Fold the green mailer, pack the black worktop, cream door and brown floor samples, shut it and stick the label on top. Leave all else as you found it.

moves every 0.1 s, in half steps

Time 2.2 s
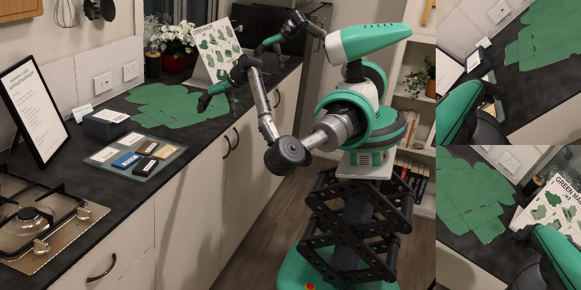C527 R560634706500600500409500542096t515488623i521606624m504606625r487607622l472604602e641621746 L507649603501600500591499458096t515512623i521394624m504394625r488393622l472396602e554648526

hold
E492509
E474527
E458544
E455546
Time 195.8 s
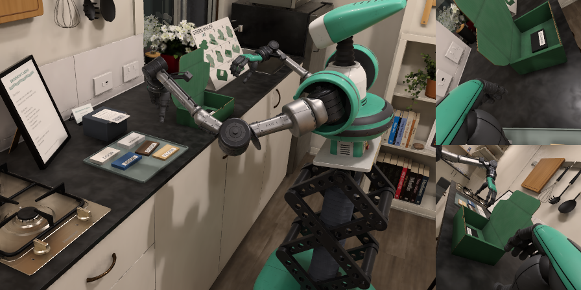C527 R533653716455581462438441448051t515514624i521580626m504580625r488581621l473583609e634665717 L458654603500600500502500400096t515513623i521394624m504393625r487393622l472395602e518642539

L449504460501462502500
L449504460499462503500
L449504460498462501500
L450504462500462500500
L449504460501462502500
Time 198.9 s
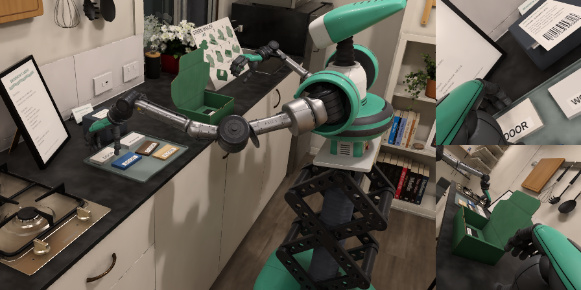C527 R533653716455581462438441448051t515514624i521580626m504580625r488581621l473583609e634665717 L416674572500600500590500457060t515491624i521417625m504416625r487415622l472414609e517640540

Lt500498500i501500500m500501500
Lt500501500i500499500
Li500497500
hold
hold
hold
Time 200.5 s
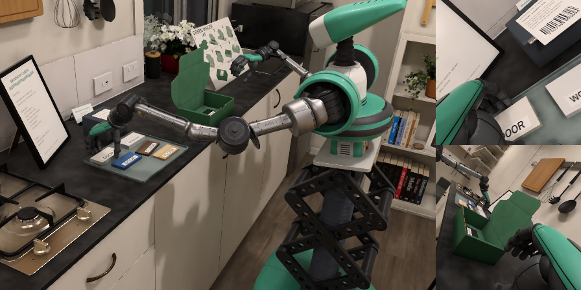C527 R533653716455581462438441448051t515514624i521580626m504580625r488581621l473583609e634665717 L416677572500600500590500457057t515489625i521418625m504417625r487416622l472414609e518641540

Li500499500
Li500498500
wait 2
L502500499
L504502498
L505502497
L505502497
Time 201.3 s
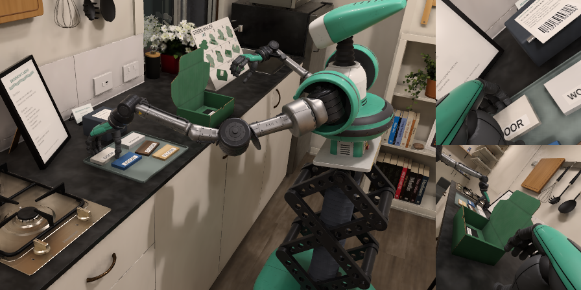C527 R533653716455581462438441448051t515514624i521580626m504580625r488581621l473583609e634665717 L417677572500600499590500457058t515489625i521416625m504417625r487416622l472414609e518642539

L505502497
hold
Li500501500
L500500500
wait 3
Lt500494500i500506500m500506500r500506500l500506500
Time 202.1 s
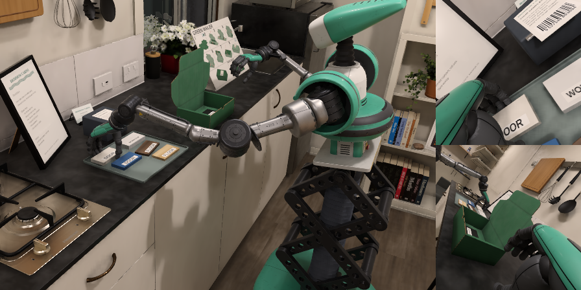C527 R533653716455581462438441448051t515514624i521580626m504580625r488581621l473583609e634665717 L417678571500600499590500457058t515489625i521417625m504417625r487416622l472414609e519642538

Lt500490500i500511500m500511500r500511500l500511500
Lt500495500i500502500m500501500r500506500l500505500
Lt501489498i500504499m500501499r500503500l500502500
L500500500t501480497i500506499m500501499r501502499
L500502500i500509499m500504499
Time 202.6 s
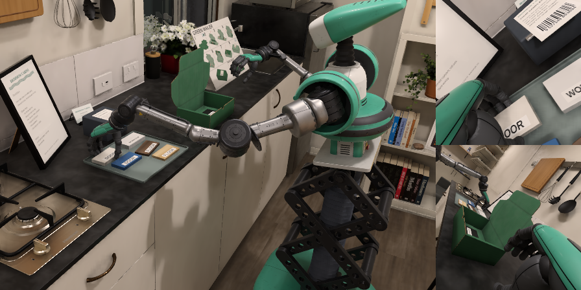C527 R533653716455581462438441448051t515514624i521580626m504580625r488581621l473583609e634665717 L417678571500600499590500457048t516484624i521421625m504421625r487422622l472422609e519642539

L500502500t500481497i500511499m500506499l500503500
L500504500i500512498
Lr500503500
hold
Li500511499
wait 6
L500472500
L503442501t499481496
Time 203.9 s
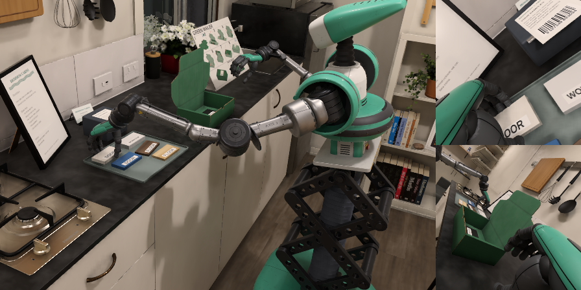C527 R533653716455581462438441448051t515514624i521580626m504580625r488581621l473583609e634665717 L417676571500600499590499457047t516484624i521422625m504422625r487422622l472425609e518642539

L513418509
L529418519
L552436537
L572462556
L585482565501502497500
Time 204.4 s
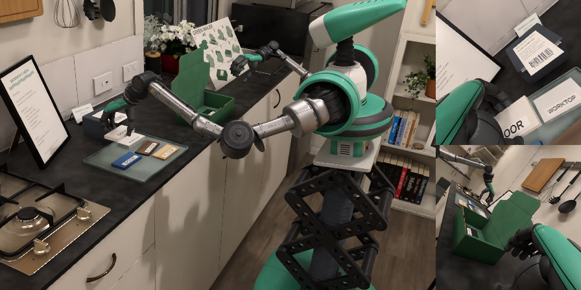C527 R533653716455581462438441448051t515514624i521580626m504580625r488581621l473583609e634665717 L429659581499600499590500457047t515484624i521422625m504421625r487422622l472425609e520641534

L588488566
L588488566
L589488568e512510483
L589488568
L588490566502502499500
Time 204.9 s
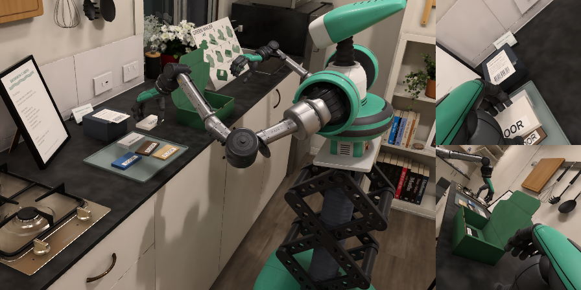C527 R533653716455581462438441448051t515514624i521580626m504580625r488581621l473583609e634665717 L452656598500600500590500456047t515484624i521422625m504421625r487422622l472425609e523645529

L589490568
L589488568
L586490571
L582490576
L572494583
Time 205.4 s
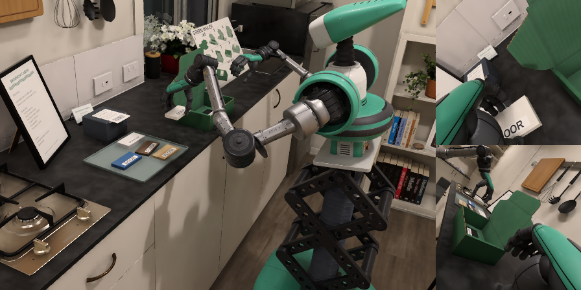C527 R533653716455581462438441448051t515514624i521580626m504580625r488581621l473583609e634665717 L472654614500600500590501456047t515484624i521422625m504421625r487422622l472425609e522648534

L562496590
L554500596
L550502600499502498500
L548502601
L545502600e493492586
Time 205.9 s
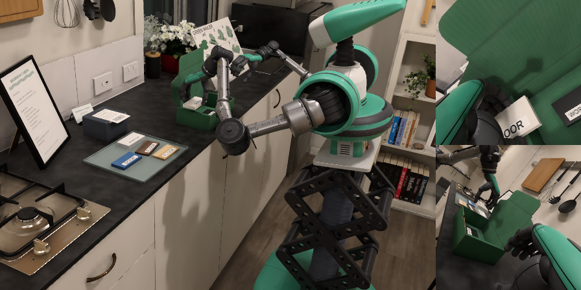C527 R532653716455581462438441448051t515514624i521580626m504580625r488581621l473583609e634665717 L488654641501600499589499455047t515484624i521422625m504421625r487422622l472425609e518650555

L545502600e499490583
L544504599e505490582
L542516589
L534532573
L521552543
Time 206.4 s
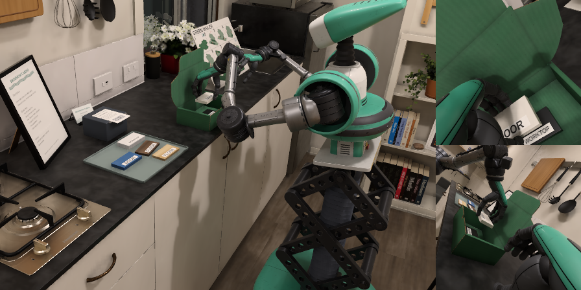C527 R533653716455581462438441448051t515514624i521580626m504580625r488581621l473583609e634664717 L498659664501600499589499455047t515484624i521422625m504421625r487422622l472425609e520648575

L509564518
L501566502
L501558497
L501536497
hold
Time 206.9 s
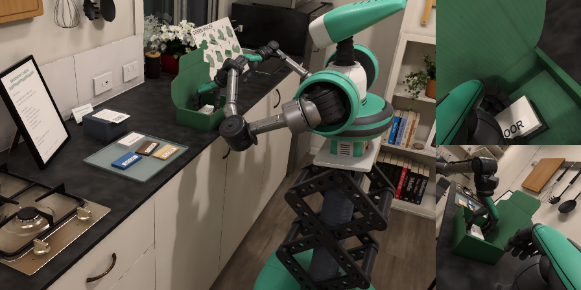C527 R533653716455581462438441448051t515514624i521580626m504580625r488581621l473583609e634664717 L498672665501600500589499455047t515484624i521422625m504421625r487422622l472425609e523655574

hold
L500498500
hold
L500504500
L500508500
L500512500
L500510500
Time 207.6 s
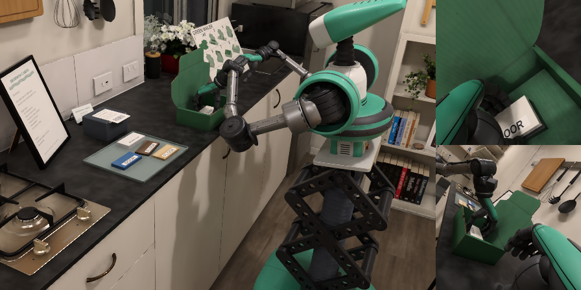C527 R533653716455581462438441448051t515514624i521580626m504580625r488581621l473583609e634664717 L498673665501600500589499455047t515484624i521422625m504421625r487422622l472425609e523656573

L502510499
L502514499
L500500500
hold
hold
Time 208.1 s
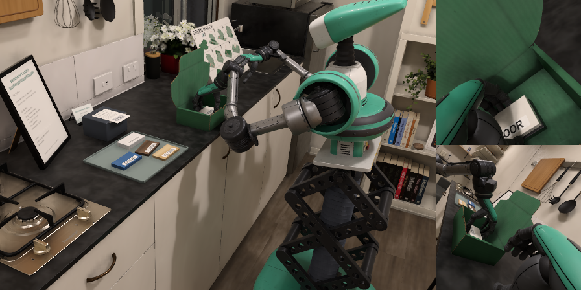C527 R533653716455581462438441448051t515514624i521580626m504580625r488581621l473583609e634664717 L498674665500600500589500455047t515484624i521422625m504421625r487422622l472425609e523656573

hold
hold
hold
Lt500485498i499509499m501504500
L502498499501500502500t500494500i500503500m500502500r500501500
Lt500501500i500499500m500499500r500499500
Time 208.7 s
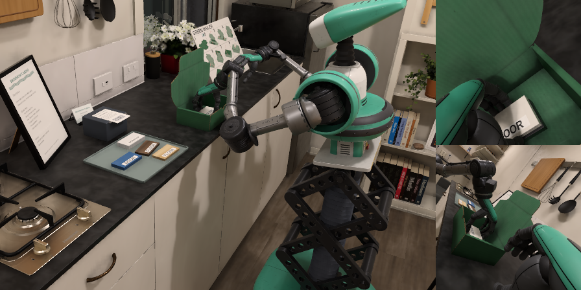C527 R533653716455581462438441448051t515514624i521580626m504580625r488581621l473583609e634664717 L498674665500600500589500455048t515484624i521422626m504421625r487422622l472425609e523656573

L500494500t500501500l500498500
L500470500t500501500i500498500m500498500r500498500l500497500
L499440498t500502500i500498500m500497500r500497500l500496500
L497416495t500505500i500495500m500495500r500494500l500494500
L494412483t500507500i500494500m500495500r500494500l500490500
